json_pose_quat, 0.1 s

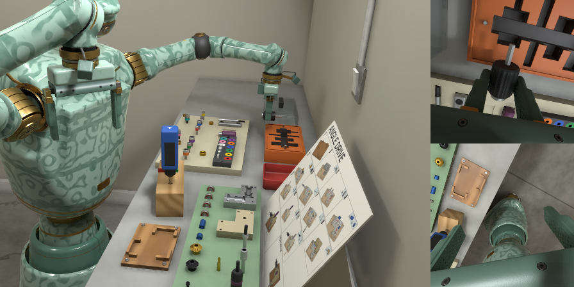R 378 -316 312, 1 0 -100, -53 -85 0, 110. L 511 498 102, -1 -1 -100, 29 -96 1, 33. Base. Camera 904 -939 631, -35 85 -40, 92 40 4
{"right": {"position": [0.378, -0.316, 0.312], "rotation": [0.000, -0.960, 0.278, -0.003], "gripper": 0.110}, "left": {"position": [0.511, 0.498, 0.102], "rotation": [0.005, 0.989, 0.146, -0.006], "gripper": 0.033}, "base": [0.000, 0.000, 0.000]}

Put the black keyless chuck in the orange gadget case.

{"right": {"rotation": [0.001, -0.960, 0.278, -0.003]}, "left": {"position": [0.554, 0.507, 0.095], "rotation": [0.002, 0.989, 0.146, 0.002], "gripper": 0.000}}
